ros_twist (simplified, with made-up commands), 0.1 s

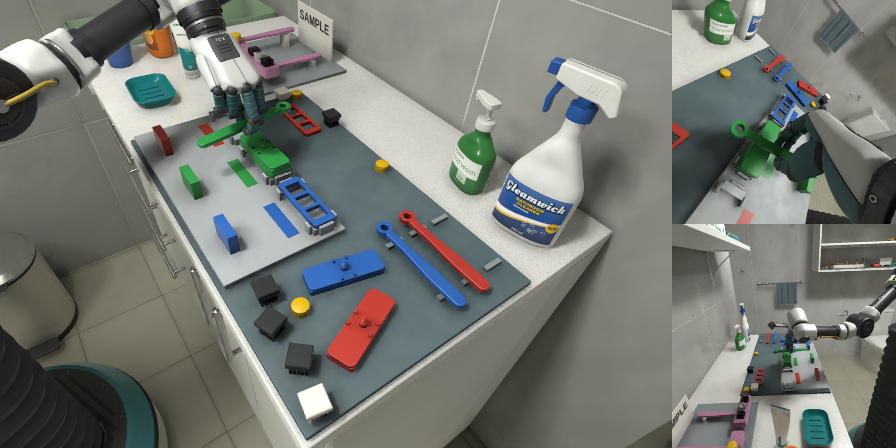R 553 -328 106, 0 0 -100, -32 -95 0, 12, tips 14 33 124, 24 59 125, 7 61 125, -10 43 56, -22 41 51. Base. Camera 111 -757 485, 61 34 -71, 52 -85 4

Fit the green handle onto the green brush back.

twist: {linear: {x: -0.001, y: -0.004, z: -0.001}, angular: {x: 0.00, y: 0.00, z: 0.00}}
gripper: {position: 0.000}
thumb: {thumb_x: 0.013, thumb_y: 0.002, thumb_z: 0.000}
index: {index_x: 0.000, index_y: 0.000, index_z: 0.000}
middle: {middle_x: 0.000, middle_y: 0.000, middle_z: 0.000}
ring: {ring_x: 0.000, ring_y: 0.000, ring_z: 0.000}
little: {little_x: 0.000, little_y: 0.000, little_z: 0.000}
cmd_vel: {linear: {x: -0.145, y: 0.110}, angular: {z: -0.13}}
